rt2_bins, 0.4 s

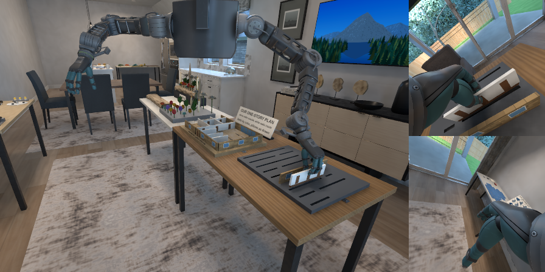R 391 -471 1207, 0 0 -100, 100 -1 0, 96, tips 15 -12 123, 21 106 124, 4 106 125, -13 107 122. L 390 520 904, 5 4 -100, -80 -60 -6, 3, tips 15 -39 125, 24 -57 125, 7 -57 126, -10 -40 59. Base. Camera 1232 195 1366, -92 -14 -37, -16 99 2

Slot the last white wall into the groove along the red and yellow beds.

0 128 128 128 128 128 128 0 128 128 128 128 128 128 128 128 128 128 128 128 122 88 176 128 127 121 255 128 128 128 128 128 128 128 128 128 128 127 127 128 128 128
